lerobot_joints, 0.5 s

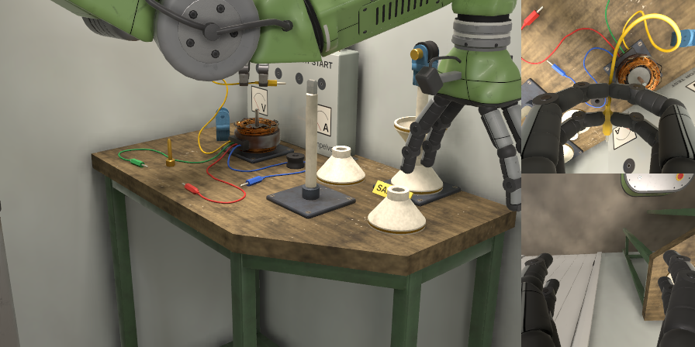R joints 23 -35 81 63 126 140 13, 404 -335 174, 0 0 -100, 0 100 0, 126, tips 18 -74 147, 18 74 147, -18 74 147, -18 -74 147. L joints 8 9 37 65 119 147 -16, 540 267 156, -2 3 -100, 62 78 1, 0, tips 19 6 131, 18 -5 131, -18 -11 130, -18 11 130. Torso joints 804. Base. Camera -228 -788 451, 56 76 -34, 80 -60 -1
{"right_j1.pos": 23.1, "right_j2.pos": -34.9, "right_j3.pos": 81.1, "right_j4.pos": 62.8, "right_j5.pos": 126.0, "right_j6.pos": 140.1, "right_j7.pos": 12.9, "right_grip.pos": 100, "right_thumb_x.pos": 18.4, "right_thumb_y.pos": -73.8, "right_thumb_z.pos": 146.7, "right_index_x.pos": 18.4, "right_index_y.pos": 73.6, "right_index_z.pos": 146.7, "right_middle_x.pos": -18.4, "right_middle_y.pos": 73.6, "right_middle_z.pos": 146.7, "right_ring_x.pos": -18.4, "right_ring_y.pos": -73.6, "right_ring_z.pos": 146.7, "left_j1.pos": 7.6, "left_j2.pos": 8.7, "left_j3.pos": 37.0, "left_j4.pos": 65.4, "left_j5.pos": 119.0, "left_j6.pos": 146.7, "left_j7.pos": -15.8, "left_grip.pos": 0, "left_thumb_x.pos": 18.6, "left_thumb_y.pos": 5.9, "left_thumb_z.pos": 130.8, "left_index_x.pos": 18.4, "left_index_y.pos": -4.9, "left_index_z.pos": 130.9, "left_middle_x.pos": -18.4, "left_middle_y.pos": -10.7, "left_middle_z.pos": 129.7, "left_ring_x.pos": -18.4, "left_ring_y.pos": 10.7, "left_ring_z.pos": 129.5, "t1.pos": 803.5, "forward.pos": 0.0, "left.pos": 0.0, "turn_left.pos": 0.0}

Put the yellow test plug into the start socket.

{"right_j1.pos": 23.1, "right_j2.pos": -34.9, "right_j3.pos": 81.1, "right_j4.pos": 62.9, "right_j5.pos": 126.0, "right_j6.pos": 140.2, "right_j7.pos": 12.9, "right_grip.pos": 100, "right_thumb_x.pos": 18.4, "right_thumb_y.pos": -73.8, "right_thumb_z.pos": 146.7, "right_index_x.pos": 18.4, "right_index_y.pos": 73.6, "right_index_z.pos": 146.7, "right_middle_x.pos": -18.4, "right_middle_y.pos": 73.6, "right_middle_z.pos": 146.7, "right_ring_x.pos": -18.4, "right_ring_y.pos": -73.6, "right_ring_z.pos": 146.7, "left_j1.pos": 1.9, "left_j2.pos": 21.4, "left_j3.pos": 20.3, "left_j4.pos": 67.5, "left_j5.pos": 125.8, "left_j6.pos": 140.0, "left_j7.pos": 31.9, "left_grip.pos": 0, "left_thumb_x.pos": 18.9, "left_thumb_y.pos": -15.3, "left_thumb_z.pos": 112.6, "left_index_x.pos": 18.4, "left_index_y.pos": 25.9, "left_index_z.pos": 101.8, "left_middle_x.pos": -18.4, "left_middle_y.pos": 19.3, "left_middle_z.pos": 104.6, "left_ring_x.pos": -18.4, "left_ring_y.pos": -19.3, "left_ring_z.pos": 104.5, "t1.pos": 803.6, "forward.pos": 0.1, "left.pos": -0.1, "turn_left.pos": 0.0}
